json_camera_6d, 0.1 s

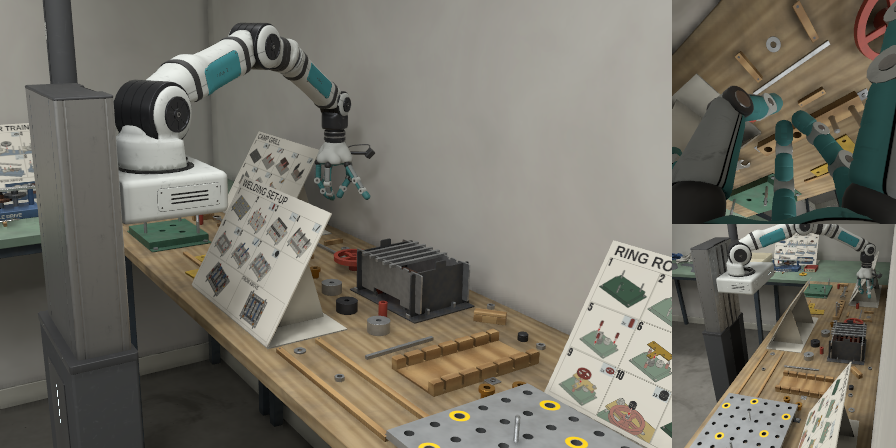R -5 -84 2103, -1 96 27, -85 13 -50, 15, tips 0 -16 146, 110 -36 131, 9 13 147, -9 12 146, -113 -37 129. Base. Camera 654, 1 -96 -27
{"arm": {"position": [-0.005, -0.084, 2.103], "rotation": [0.520, 0.232, -0.822, -0.854, 0.133, -0.503], "gripper": 0.015, "thumb": [0.000, -0.016, 0.146], "index": [0.110, -0.036, 0.131], "middle": [0.009, 0.013, 0.147], "ring": [-0.009, 0.012, 0.146], "little": [-0.113, -0.037, 0.129]}, "base": [0.000, 0.000, 0.000]}

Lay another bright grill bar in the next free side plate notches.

{"arm": {"position": [-0.005, -0.080, 2.104], "rotation": [0.519, 0.233, -0.822, -0.855, 0.133, -0.502], "gripper": 0.016, "thumb": [0.000, -0.016, 0.147], "index": [0.113, -0.037, 0.129], "middle": [0.009, 0.012, 0.147], "ring": [-0.009, 0.013, 0.146], "little": [-0.112, -0.037, 0.129]}, "base": [0.000, 0.000, 0.000]}
